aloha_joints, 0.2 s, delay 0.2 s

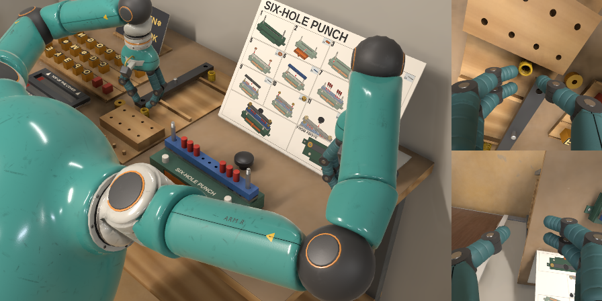R joints 150 112 -91 111 -66 112 109, 381 -413 213, 0 0 -100, -25 97 0, 40, tips 0 -29 146, 12 28 146, -12 28 146. L joints 87 68 -35 124 -86 111 -173, 427 202 59, 0 0 -100, -39 92 0, 21, tips 0 20 146, 12 -18 146, -12 -19 147. Torso joints 348. Base. Camera -308 -796 909, 55 54 -64, 71 -71 1
[1.527, 1.184, -0.607, 2.166, -1.494, 1.936, -3.012, 0.17, 0.000, 0.020, 0.146, 0.012, -0.018, 0.146, -0.012, -0.019, 0.147, 2.625, 1.958, -1.582, 1.942, -1.151, 1.957, 1.903, 0.32, 0.000, -0.029, 0.146, 0.012, 0.028, 0.146, -0.012, 0.028, 0.146, 0.348, 0.000, 0.000, 0.000]

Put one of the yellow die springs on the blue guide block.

[1.539, 1.204, -0.651, 2.170, -1.499, 1.896, -2.983, 0.18, 0.000, 0.020, 0.146, 0.012, -0.019, 0.146, -0.012, -0.019, 0.147, 2.626, 1.958, -1.581, 1.941, -1.151, 1.959, 1.903, 0.32, 0.000, -0.029, 0.146, 0.012, 0.028, 0.147, -0.012, 0.028, 0.147, 0.348, 0.000, 0.000, 0.000]
